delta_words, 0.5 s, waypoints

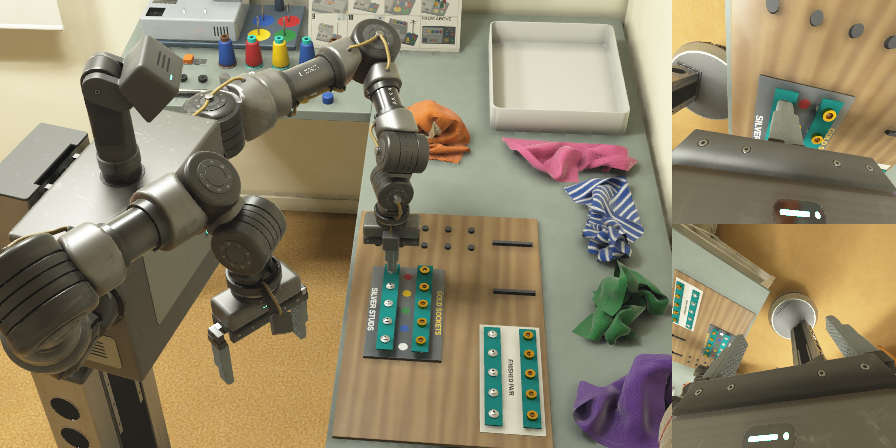R -125 996 877, 1 100 0, -77 0 -64, 110. L 75 1401 1462, 1 100 0, 99 -1 -10, 0. Base. Camera 1452, -2 66 75, 100 3 0

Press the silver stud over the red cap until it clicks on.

R right 3 away 1 tipaway 0 L right 2 down 2 away 1 tipaway 0 open 15 B500500500
